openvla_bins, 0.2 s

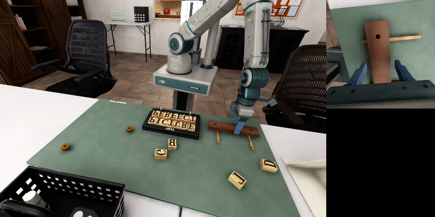R 321 75 649, -1 82 57, -24 55 -80, 67. Base. Camera 476, 1 -82 -57

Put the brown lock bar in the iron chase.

128 128 129 128 128 128 155 128 128 128
